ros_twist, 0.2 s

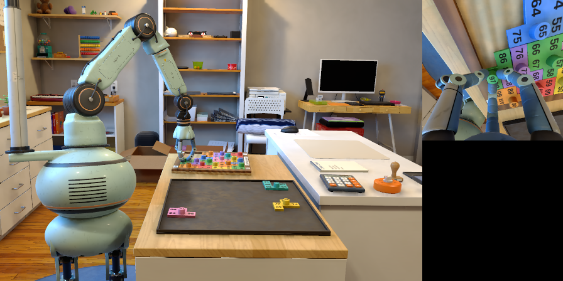R 113 -411 756, 0 -2 -100, -91 -40 1, 16, tips 0 -16 147, 13 8 147, -14 8 146. Base. Camera -1521 -6 1197, 93 -30 -21, -30 -95 2

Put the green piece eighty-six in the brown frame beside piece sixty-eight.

twist: {linear: {x: 0.000, y: 0.000, z: 0.000}, angular: {x: 0.00, y: 0.00, z: 0.00}}
gripper: {position: 0.019}
thumb: {thumb_x: 0.000, thumb_y: -0.042, thumb_z: 0.014}
index: {index_x: 0.053, index_y: 0.038, index_z: 0.022}
middle: {middle_x: -0.049, middle_y: 0.031, middle_z: 0.019}
cmd_vel: {linear: {x: 0.000, y: 0.000}, angular: {z: 0.00}}
